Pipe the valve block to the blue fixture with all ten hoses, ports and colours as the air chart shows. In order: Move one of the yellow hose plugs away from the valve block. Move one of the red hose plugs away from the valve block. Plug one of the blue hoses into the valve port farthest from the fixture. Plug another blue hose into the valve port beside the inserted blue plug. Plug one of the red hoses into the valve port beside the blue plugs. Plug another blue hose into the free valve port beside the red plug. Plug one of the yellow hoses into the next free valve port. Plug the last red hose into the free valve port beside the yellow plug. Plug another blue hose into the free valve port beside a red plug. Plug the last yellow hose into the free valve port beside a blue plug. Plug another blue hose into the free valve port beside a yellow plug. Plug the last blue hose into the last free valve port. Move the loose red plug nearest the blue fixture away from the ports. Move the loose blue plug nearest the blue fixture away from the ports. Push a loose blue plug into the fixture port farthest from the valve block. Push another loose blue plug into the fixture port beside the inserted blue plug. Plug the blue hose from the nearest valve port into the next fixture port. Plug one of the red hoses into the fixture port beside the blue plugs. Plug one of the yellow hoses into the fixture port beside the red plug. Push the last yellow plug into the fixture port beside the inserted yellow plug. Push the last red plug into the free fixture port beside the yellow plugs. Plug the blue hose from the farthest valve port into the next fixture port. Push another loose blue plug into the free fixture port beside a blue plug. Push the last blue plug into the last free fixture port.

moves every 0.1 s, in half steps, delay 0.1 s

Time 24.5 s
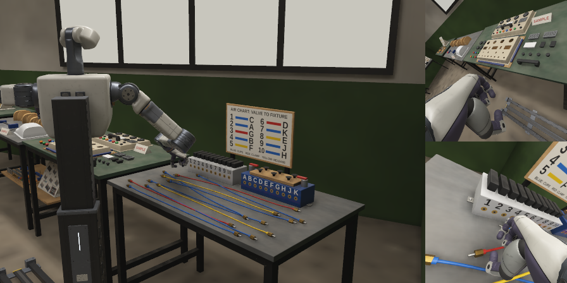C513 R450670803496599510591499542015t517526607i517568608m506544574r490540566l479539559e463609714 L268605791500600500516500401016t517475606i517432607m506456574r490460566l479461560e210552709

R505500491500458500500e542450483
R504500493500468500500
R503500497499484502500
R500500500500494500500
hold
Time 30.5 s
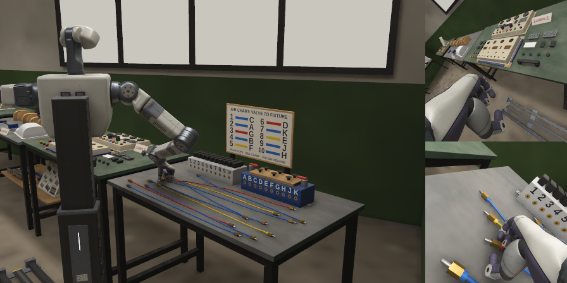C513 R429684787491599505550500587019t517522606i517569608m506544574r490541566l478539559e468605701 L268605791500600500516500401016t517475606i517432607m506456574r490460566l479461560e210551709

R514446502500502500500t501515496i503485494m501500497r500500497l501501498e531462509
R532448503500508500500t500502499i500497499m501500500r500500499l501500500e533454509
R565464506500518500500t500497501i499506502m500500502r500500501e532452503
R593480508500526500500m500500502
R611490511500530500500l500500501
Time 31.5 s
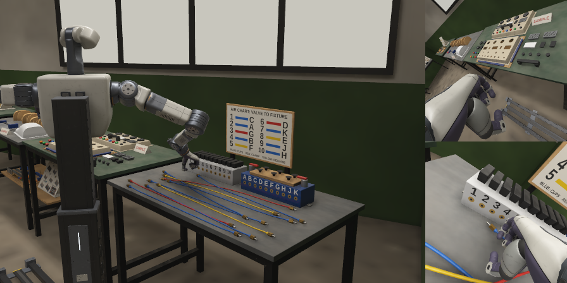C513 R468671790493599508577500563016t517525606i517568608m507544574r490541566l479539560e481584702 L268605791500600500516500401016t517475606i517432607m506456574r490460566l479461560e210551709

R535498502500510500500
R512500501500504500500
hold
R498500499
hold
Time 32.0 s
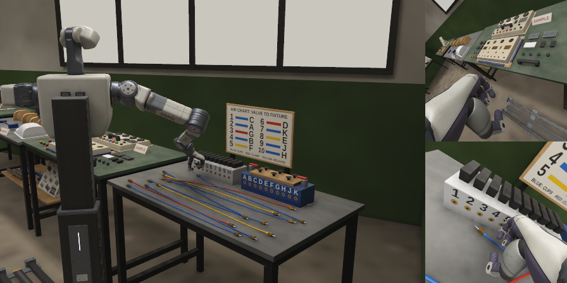C513 R474670791494599508581500559016t517525606i517568608m507544574r490541566l479539560e481583702 L268605791500600500516500401016t517475606i517432607m506456574r490460566l479461560e210551709

hold
R501498504500512500500t501505500i501495500
R502498509500526500500
R504496514500538500500i500495500
R504496516501546498500t500502500i500495500e474552520
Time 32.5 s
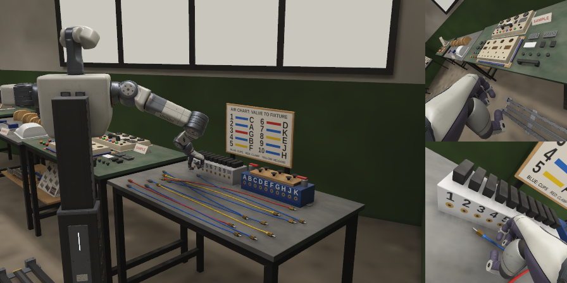C513 R475670792495599509588500548010t518529606i518564608m507543574r490541566l479539560e480586703 L268605791500600500516500401016t517475606i517432607m506456574r490460566l479461560e210551710

R503496518501550498500t500501500i500495500e469554529
R505496518502554501500t500497500i501495500
R505494520502556501500i501495500
R503496518501556498500i501495500
R503496519501556498500i500495500
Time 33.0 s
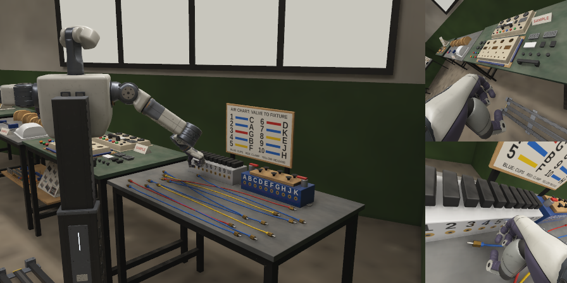C513 R476668797500599512600500501007t518528606i519557608m507543574r490541566l479539560e471601710 L268605791500600500516500401016t517475606i517432607m506456574r490460566l479461560e210552710

R505494520500554500500i500495499
R505494520500554500500t500504499i500497498
R505496518500556500500t501513495i502490493m500500498r500500498l500501498e460520561
R505496518501556498500t500505500i500498500m499500500r500499500l500501500
R507502521501554498500t500503501
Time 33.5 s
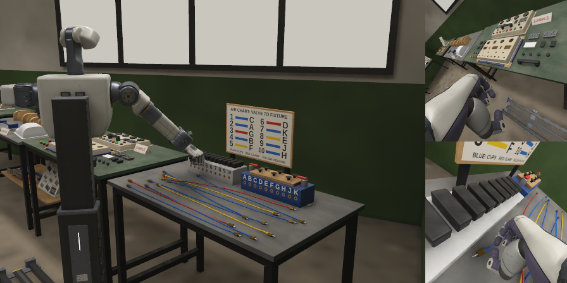C513 R478667802506599511587500452000t518535604i520548604m507543573r490541565l479539559e459610725 L268605791500600500516500401016t517475606i517432607m506456574r490460566l479461560e210552710

R507524521500542500500t499502503r500500501l500500501
R511546520500530500500m500500501
R510558515500516500500t500505500
R508556509t500505500
R505548504t500506499
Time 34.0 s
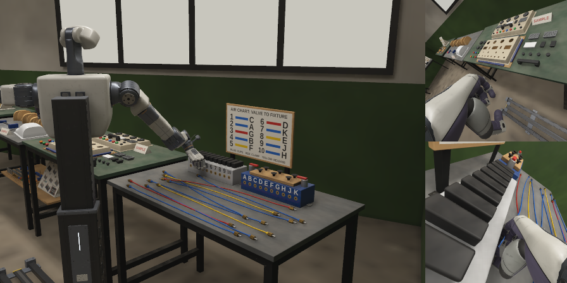C513 R480677806509599508570500428000t517538607i519551608m506543574r490540566l479540560e448612740 L268605791500600500516500401016t517475606i517432607m506456574r490460566l479461560e210552710

R501536498t500503498i500497499
R488526490i501497499m500500497r500500497l500500498
R479518479
R471510471m500500497r500500497l501500497
R466504465m500500497r500500497
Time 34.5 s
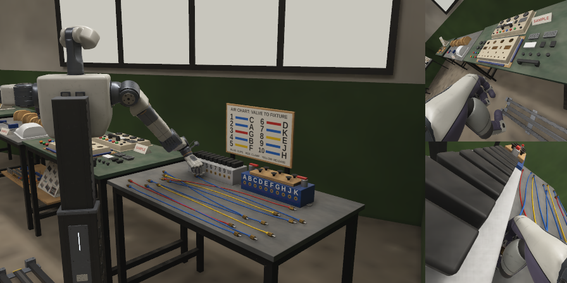C513 R477685804509599509570500429000t517539606i520550608m506543572r490540564l478540558e445615740 L268605791500600500516500401016t517475606i517432607m506456574r490460566l479461560e210552709

R464500465m500500497r500501498l500501498
R468496468l500500499
R481478480500500500500t500499500i499503500m500500501r499500500e513500475
R493456494500496500500t500492501i498511500m500500503r500500502l500500502e523490484
R502444501500482500500t500488500i498517500m500500505r500501503l500500502
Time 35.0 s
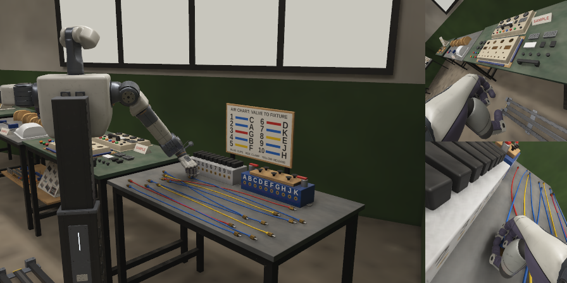C513 R470682797509599509570500429000t517538606i520552608m506543570r490541562l479540556e447618730 L267605791500600500516500401016t517475606i517432607m506456574r490460566l479461560e210551709

R502446501498468499500t500488501i498515500m500500502r500501503
R504458495498456499500m500500502r500500502l500500502
R503474490499448502500t500497500m500500501
R502486486499446502500r500499501
R502492484498446501500r500499501l501499501e553462451
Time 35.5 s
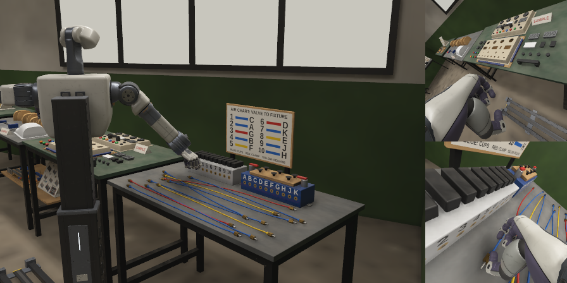C513 R470671795505599511591500459015t517526607i517568608m506543574r490541565l478540559e457613721 L268605791500600500516500401016t517475606i517432607m506456574r490460566l479461560e210551709

R504498485498444499500
R505500483500444500500
R503500482499444502500
R503500482499446502500
R502500484500448500500
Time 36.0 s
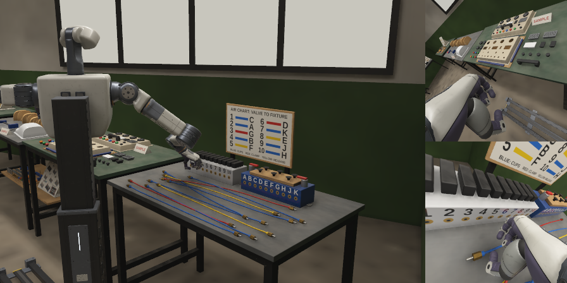C513 R471670791499599511600500509015t517526607i517569608m506543574r490540566l479539560e470602708 L268605791500600500516500401016t517475606i517432607m506456574r490460566l479461560e210552709

R504500487500454500500e538438477
R503500488498462499500
R500500492498470501500
R499500496499482502500
hold
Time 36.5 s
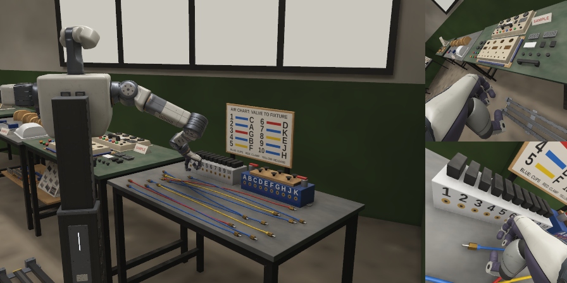C513 R471670788496600509590500543015t517526607i517569608m506543574r490540566l479539560e479588702 L268605791500600500516500401016t517475606i517432607m506456574r490460566l479461560e210551709

hold
R495514509500488500500
R490530520500474500500
R485538529500466500500
R483538531500464500500
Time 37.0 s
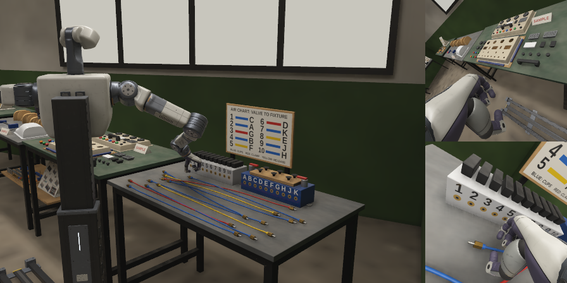C513 R470674790494599508583500555015t517526607i517569608m506543574r490540566l479539560e479588703 L268605791500600500516500401016t517475606i517432607m506456574r490460566l479461560e210551710

R485540523500470500500
R490540514502480501500
R494536507
R498530501t500505500i500495500
R500518500
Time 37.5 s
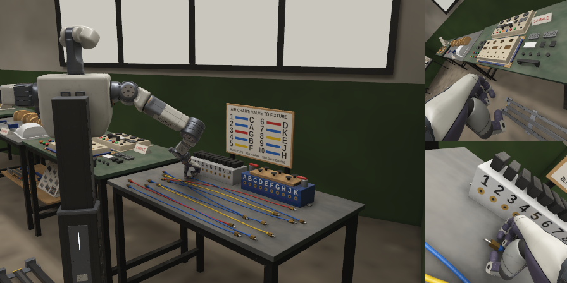C513 R467684795492599507571500570015t517526607i517568608m506543574r490540566l479539560e476594705 L268605791500600500516500401016t517475606i517432607m506456574r490460566l479461560e210551710

Ri500495500
Ri500495500
Ri500495500
Rt500502500i500495500
Rt500503500i500495500
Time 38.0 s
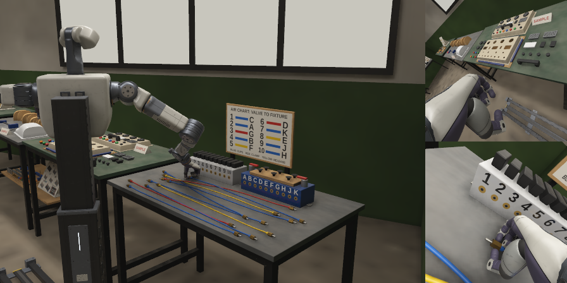C513 R467685795493599508571500570007t517530606i518561608m506543574r490540566l479539560e475596705 L267605791500600500516500401016t517475606i517432607m506456574r490460566l479461560e210551709

Rt500501500i500499500
Rt501509496i502491495m500500499r500500499l500500499
Rt503519489i504482488m500500497r500500497l500500497
Rt504526484i506476483
Ri505479485m500500497r500500497l501500497
Rt503525485i505478485m500500497r500500497l501501497
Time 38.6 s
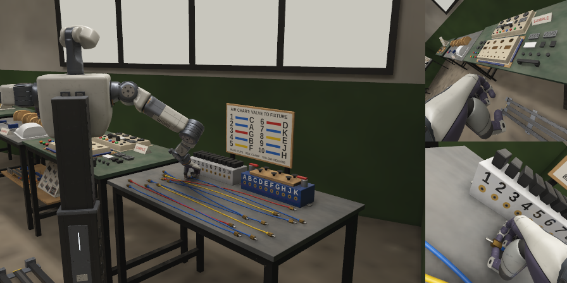C513 R467686795493599508571500570001t518534604i519557605m506543571r490540564l479539557e475596705 L267605791500600500516500401016t517475606i517432607m506456574r490460566l479461560e210551709

Rm500500497r500500497
Rm500500497r500500497l500500498
R502500501m500500497r500500497l500500498
R502486501
R501468498t504524483i505477484m500500497r500501498l500501498e520468504
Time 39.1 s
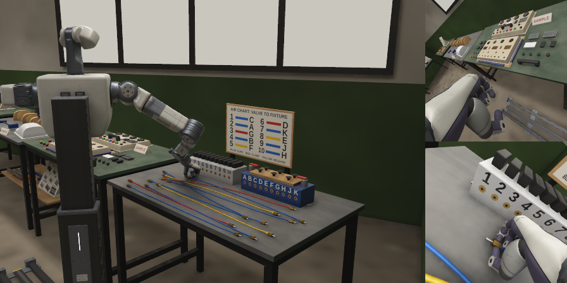C513 R467686795493599508571500570001t517535605i519557606m506543567r491540560l479539554e475596705 L267605791500600500516500401016t517475606i517432607m506456574r490460566l479461560e210551709

R494458486
R483460466
R468478437m500501498r499501499l500501499
R457494417
R455502410
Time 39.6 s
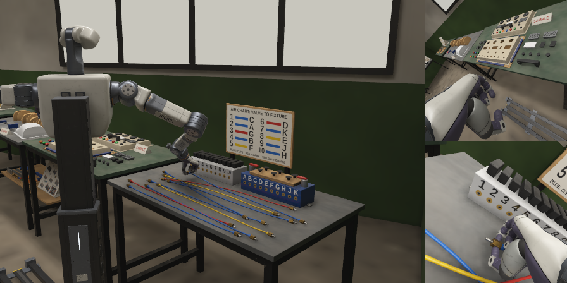C513 R463677788493599508571500570001t518535606i519557606m506544564r490541557l479541552e480587702 L268605791500600500516500401016t517475606i517432607m506456574r490460566l479461560e210552709

R458504420m500501500r500501499l500501499e500490456
R469516439
R483530466
R492538485
R497534497t503519488i504481489r500501500
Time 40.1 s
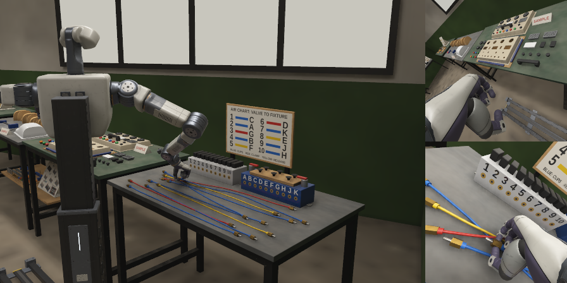C513 R454680770493599508571500570001t518535606i519557606m506545563r490542556l478542551e479587691 L267605791500600500516500401016t517475606i517432607m506456574r490460566l479461560e210551709

R500520500t501507496i501493497
Rt500499500i500501500r500499500
Rt500497500i500503500r500499500
R502510499t500495500i500504500
Rt500490500i499510501m500499505r500499504l500498504
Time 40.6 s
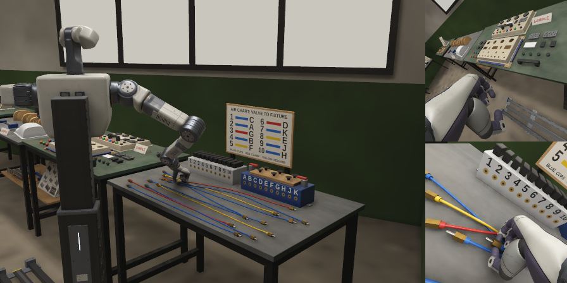C513 R453684769493599509571499570004t518533606i519559606m506545563r490542556l478542551e477590690 L267605790500600500516500401016t517475606i517432607m506456574r490460566l479461560e210551709

Rt499490500i498512502m500499506l500499503
Rt499491501i497513503m500500506r500499507l501498506
Rt499494501i498510502m500500506l500500503
Ri498507502m500499505r500500504l500500503
Rt500497502m500499504l500500502
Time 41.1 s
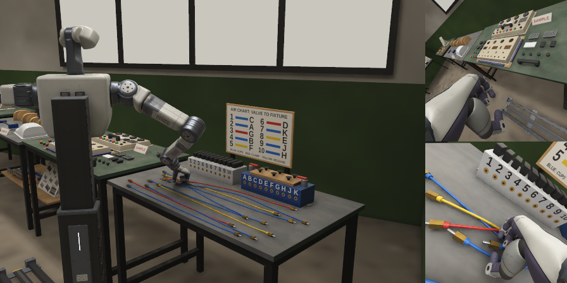C513 R453684769493599508571499570018t517524605i517570607m506544570r490540563l478540556e477590690 L267605791500600500516500401016t517475606i517432607m506456574r490460566l479461560e210551709

Rr500500502
Rt500498502i499503502m500500501l501499502
Ri499501502l501499502
R502502499t500499502
R502484499i500500501
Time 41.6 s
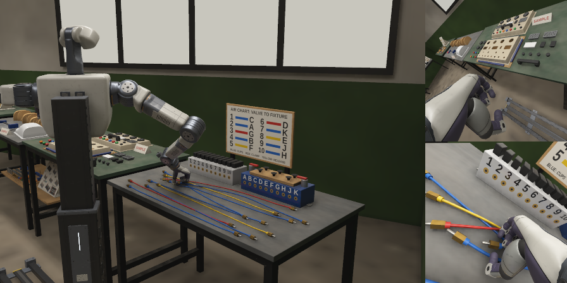C513 R454684770493599508571499570019t517523606i517572608m506543574r490540566l479539559e477590690 L267605791500600500516500401016t517475606i517432607m506456574r490460566l479461560e210551709

R503464497i500499501e520462510
R505448497t500501500i500498499
R509446490t500502499i500497499
R521454477
R527468470t500502499i500498499
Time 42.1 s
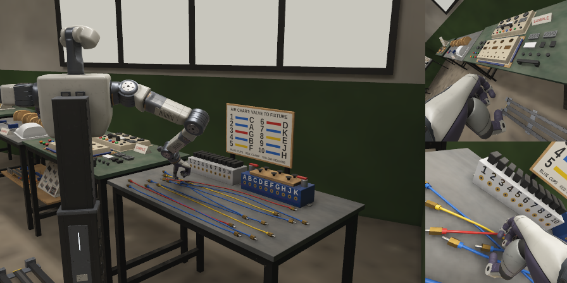C513 R455675768493599508571500570018t517523607i517570608m506543574r490540566l479539560e482580691 L268605791500600500516500401016t517475606i517432607m506456574r490460566l479461560e210551709

R520484481
hold
hold
hold
R495508503498486501500e506488516
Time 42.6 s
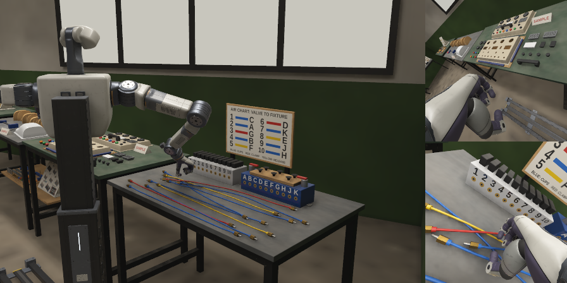C513 R459670764492599508571500570015t517525606i517569608m506543574r490540566l479539560e484572689 L268605791500600500516500401016t517475606i517432607m506456574r490460566l479461560e210551709

R490518507493472502500e509482534
R486526513491462504500e510480546
R484530518490458506500e509482550
R484530518492456506500e506486552
R485528517492460506500e503494542
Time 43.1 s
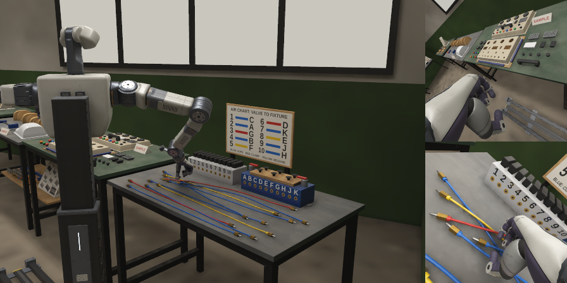C513 R456675766489599499551506586015t517525606i517569608m506543574r490540566l479539560e486569698 L268605791500600500516500401016t517475606i517432607m506456574r490460566l479461560e210551710

R489530509493468504500e499506525
R492532506495478503500e495522511
R495534503499488502500e492532498
R498530501t501503500i501495500e490536491
R497522497
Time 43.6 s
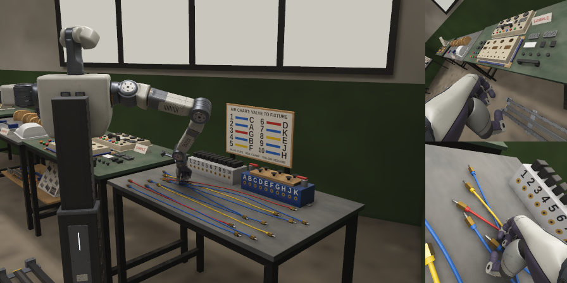C513 R453683769487599492527512596015t517525606i517568607m506543574r490540566l479539560e485572704 L268605791500600500516500401016t517475606i517432607m506456574r490460566l479461560e210552710

hold
Rt500503500i500497501
R496516493493500502500
Rt500503500i500497502
Rt500503500
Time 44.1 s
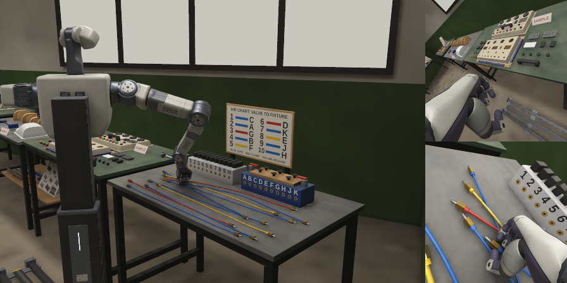C513 R453684770488599494527509596009t518530606i518564606m506543574r490540566l479539560e484574703 L267605790500600500516500401016t517475606i517432607m506456574r490460566l479461560e210551710

Rt500503500i500497502
Rt500503500i500501501
Rt500503500
Rt500503500
Ri500501501
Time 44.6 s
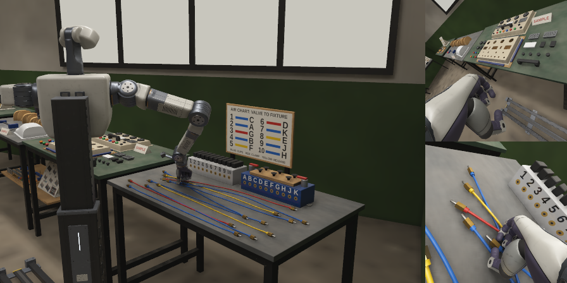C513 R453684770488599494527509596005t518534607i518564607m506543574r490540566l479539560e484574703 L267605790500600500516500401016t517475606i517432607m506456574r490460566l479461560e210551709

Rt500500499i500499501
Rt501509494i502490496m500500498r500500498l500500498
Rt502514491i503485493m500500497r500500497
Rm500500497l500500497
Rt502514492i503486494m500500497r500500497
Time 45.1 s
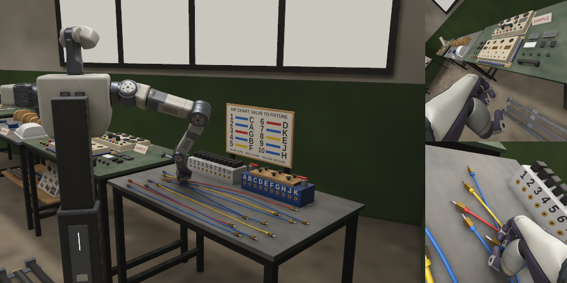C513 R454684770488599494527509596002t518536605i518563605m506543572r490540564l479539558e484574703 L267605790500600500516500401016t517475606i517432607m506456574r490460566l479461560e210551709

Ri503485494m500500497r500500497l501500498
Rt502515491m500500497l501501498
Rt502516490i502484492m500500497r500501498l500501498
hold
Rt503517488i502483491m500501498r499501498l500501498
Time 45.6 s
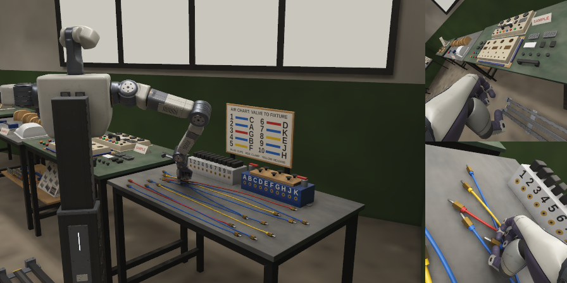C513 R454684770487599494528509596001t518537606i520562606m506543568r490540560l479540555e485574703 L268605790500600500516500401016t517475606i517432607m506456574r490460566l479461560e210551709

hold
Rt503519487i504482491m500501498
R499508489r500501499
R499490487t503520486i504481490r500501499l500500499
R499476483
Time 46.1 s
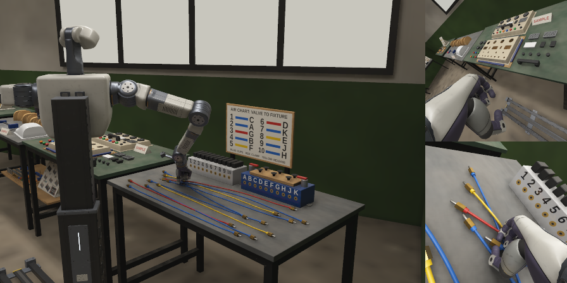C513 R453684770487599494527510596001t518537606i518562606m506545565r490541558l479541553e485573703 L267605790500600500516500401016t517475606i517432607m506456574r490460566l479461560e210551709

R497466472t503521485i504479488r500501499
R489468457t504522484i505479487m500500499
R481486436
R481504434t503523483i504478486r500500499l500501499
R490520456t504524482
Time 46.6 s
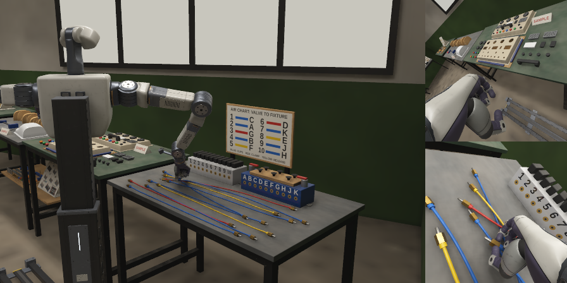C513 R451678761487599491527512596001t518537607i518562607m506545564r490543557l478541552e487563703 L268605791500600500516500401016t517475606i517432607m506456574r490460566l479461560e210551709

R496532476t504524481i505477485
R498536491e492536485
R498530499t502515490i502486492e493528494
Rt500502499i500498499
Rt500498500i500502501
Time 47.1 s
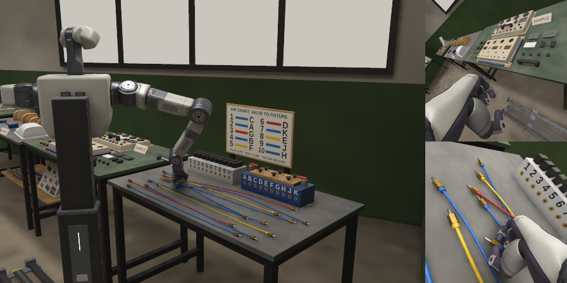C513 R449684754487599491527512596002t517536607i518561606m506545564r490542557l478542551e485570696 L268605791500600500516500401016t517475606i517432607m506456574r490460566l479461560e210551709

Rt500496500i500505501
R501506498t500491500i500508501m500500502r500499502l500499501
Rt500489501i499509501m500499505l501498503
Rt500492500m500499507r500498506l501498506
Rt500497500i498506502m500499507r500499504l500500504
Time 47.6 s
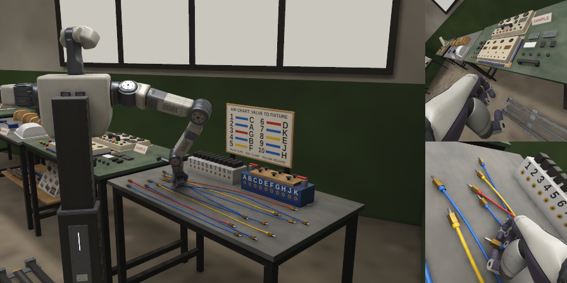C513 R449685754487599491527512596013t517528607i518567606m506544566r490542558l478541552e485571696 L268605791500600500516500401016t517475606i517432607m506456574r490460566l479461560e210551709

R502492499i498505502m500500505l500500503
R504474499t500501500m500500503r500500502l500500502
R502462501502504501500i500499500m500500502r500500502e503476474
R507460496507510498500i501496500r500500502e479520392
R517464490509514496500r500500502l500500501e452552345
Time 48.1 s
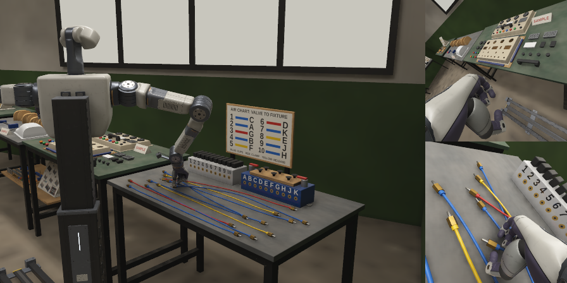C513 R449680754486599492528512595018t517525607i516573608m506543573r490540563l478540558e486567695 L268605791500600500516500401016t517475606i517432607m506456574r490460566l479461560e210551709

R523464486512516495500r500500502e438552358
R524464488512518495500r500500502e435544384
R523470492512518495500e442534411
R515484498l501499501e464520450
Re487508486
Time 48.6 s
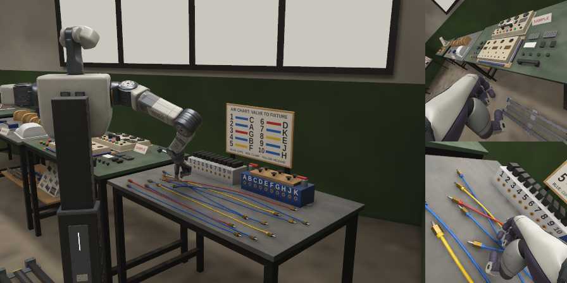C513 R455671752490599504542501591016t517526607i517569608m506543574r490540566l478540559e472578661 L268605790500600500516500401016t517475606i517432607m506456574r490460566l479461560e210552709

hold
hold
hold
R489516503500488500500
R478530510500476500500
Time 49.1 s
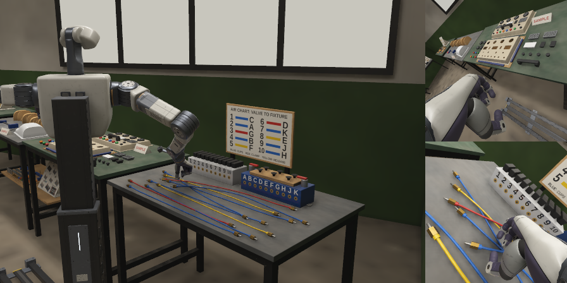C513 R456670752491599505543500590016t517525607i517569608m506543574r490540566l479539560e470579659 L268605791500600500516500401016t517475606i517432607m506456574r490460566l479461560e210551709

R473540515500470500500
R473542513500468500500
R481540509500476500500
R488538505500484500500
R493534502
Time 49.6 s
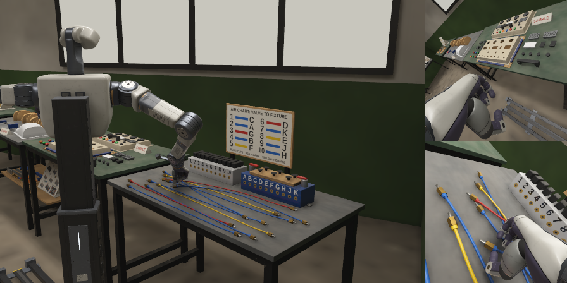C513 R450680755490599502521500598016t517525607i517569608m506543574r490540566l479539560e473582668 L268605791500600500516500401016t517475606i517432607m506456574r490460566l479461560e210551709

R498528501t500505500i500494500
R500518500
Rt500503500i500494500
Rt500500499i501494499
Ri501494499
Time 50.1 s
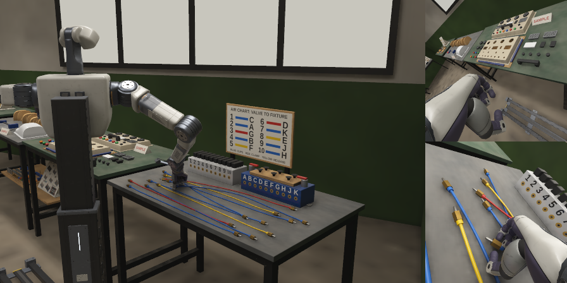C513 R449685755490599502517500599012t517526607i518564608m506543574r490540566l479539560e473586670 L267605790500600500516500401016t517475606i517432607m506456574r490460566l479461560e210551710

Ri501495500
Ri500495500
Ri500495500
Ri500495500
Ri500495500
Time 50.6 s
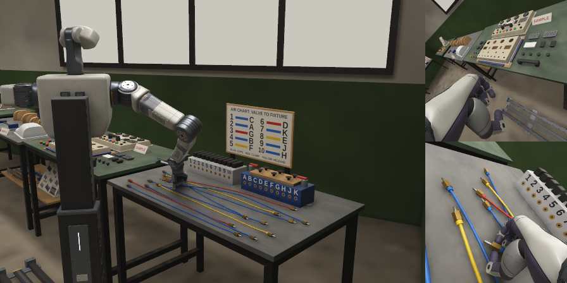C513 R449685755490599501517501599009t517526606i519556608m506543574r490540566l479539560e473586670 L267605791500600500516500401016t517475606i517432607m506456574r490460566l479461560e210552709

Rt501511497i502491495m500500499r500500499l500500499
Rt502522491i504483487m500500497r500500497l500500497
Rt504531484i506477479l501500497
Rt504529483m500500497r500500497
Rt504528482i506476481m500500497r500500497l501501497
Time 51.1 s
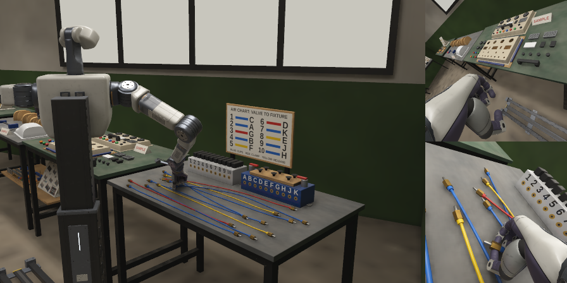C513 R449685755490599501517501599003t517530607i519553607m507543572r490540564l479539557e473586670 L267605790500600500516500401016t517475606i517432607m506456574r490460566l479461560e210552710

Rt504528482m500500497
Rm500500497r500500497
Rt504527481i506473479m500500497r500500497l500500498
hold
Ri507472478m500500497r500501497l500500498
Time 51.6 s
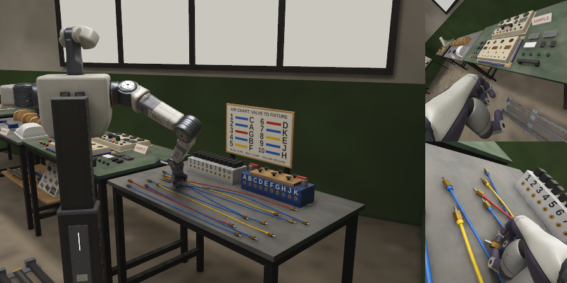C513 R449685755490599502517500599001t517533607i519555608m507543567r490540560l479540554e473586670 L267605790500600500516500401016t517475606i517432607m506456574r490460566l479461560e210552709

R503504503
R503490503
R503476503499504502500m500501498r499501499l500501499e509480498
R500460500499516504500e505478489
R499454498498528508500
